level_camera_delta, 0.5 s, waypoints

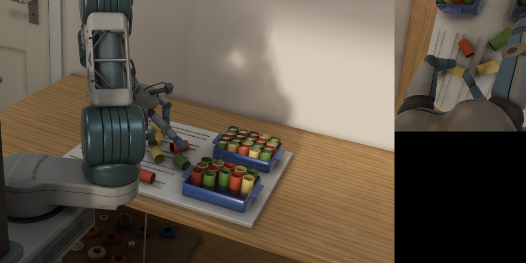R -47 689 1393, 46 82 35, -65 58 -49, 32, tips 0 -25 158, 124 0 138, 0 26 157, -124 0 138. Base. Camera 764, 4 44 90, 100 -9 0

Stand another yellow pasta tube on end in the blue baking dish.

R502526507500500500499i501500499m500500501r499500499 B500500500
